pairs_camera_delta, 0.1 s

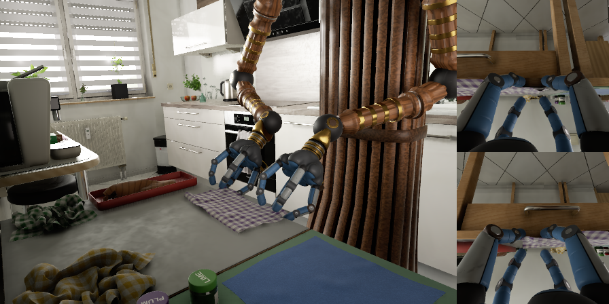R -16 111 999, -58 76 -30, 2 -35 -94, 53, tips 0 -34 179, 35 0 179, 0 38 179, -35 0 179. L 123 146 811, -58 76 -30, 82 55 -18, 55, tips 0 38 179, 35 0 179, 0 -36 179, -35 0 179. Base. Camera 1100, -5 -97 -22

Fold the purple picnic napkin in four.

R: position x=+1 y=-1 z=+1 grip=-9 thumb thumb_x=+0 thumb_y=+5 thumb_z=+0 index index_x=-5 index_y=+0 index_z=+0 middle middle_x=+0 middle_y=-6 middle_z=+0 ring ring_x=+6 ring_y=+0 ring_z=+0 | L: position x=+1 y=-2 z=+0 grip=-8 thumb thumb_x=+0 thumb_y=-4 thumb_z=+0 index index_x=-5 index_y=+0 index_z=+0 middle middle_x=+0 middle_y=+5 middle_z=+0 ring ring_x=+5 ring_y=+0 ring_z=+0 | base forward=+0 left=+0 turn_left=+0.0
